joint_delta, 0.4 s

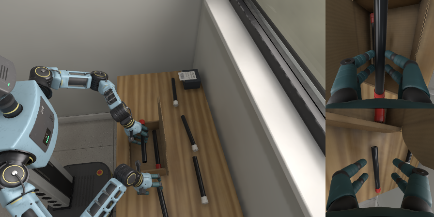R joints 51 54 -58 109 -129 77 -137, 544 -229 879, 44 3 -90, 89 9 44, 55, tips 19 -36 131, 19 35 131, -19 35 131, -19 -36 131. L joints 59 23 -68 102 45 -87 67, 512 14 891, 38 -15 -91, -92 -1 -39, 18, tips 19 17 130, 19 -17 130, -19 -17 130, -19 18 130. Torso joints 670. Base. Camera 554 -543 1879, 7 60 -80, 99 -12 0

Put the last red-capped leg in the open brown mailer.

R515480491301598482316501i500501500m500501500r500500500 L517462491418494502475485t500491497i500516494m500518492r500482493 B500500500
